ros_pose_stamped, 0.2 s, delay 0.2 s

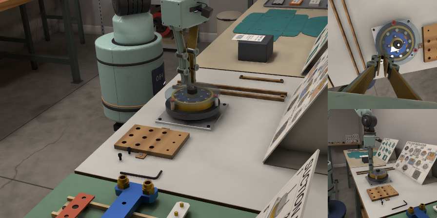R 460 -463 915, 0 0 -100, -35 -94 0, 8. Base. Camera 934 -1622 1413, -39 81 -43, 91 41 -6
pose: {position: {x: 0.4599, y: -0.4629, z: 0.9150}, orientation: {x: 0.984, y: -0.179, z: 0.002, w: 0.000}}
gripper: {position: 0.0084}
base: {forward: 0.0000, left: 0.0000, turn_left: 0.000}

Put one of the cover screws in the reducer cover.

pose: {position: {x: 0.4599, y: -0.4629, z: 0.9150}, orientation: {x: 0.870, y: -0.493, z: 0.000, w: 0.001}}
gripper: {position: 0.0000}
base: {forward: 0.0000, left: 0.0001, turn_left: 0.000}
